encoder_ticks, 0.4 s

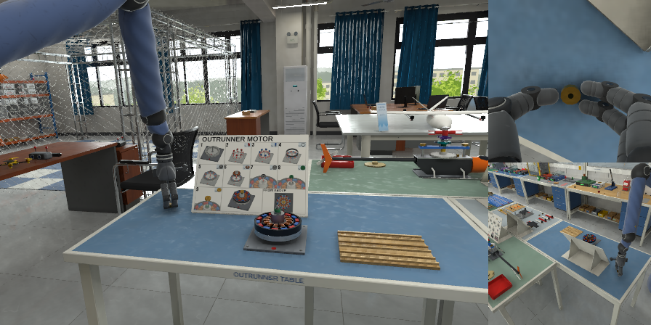R joints -24 124 -33 106 -26 17 -65, 460 -805 -1, 0 0 -100, -100 4 0, 29, tips 0 -27 158, 15 25 160, -15 25 160. Torso joints 655. Base. Camera -763 -633 441, 90 -36 -23, -38 -92 -4
1778,3461,1675,3251,1748,2237,1312,29,0,-27,158,15,25,160,-15,25,160,655,0,0,2048

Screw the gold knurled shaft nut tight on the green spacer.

1772,3454,1679,3248,1749,2231,1311,29,0,-26,158,15,25,160,-15,25,160,655,0,0,2048
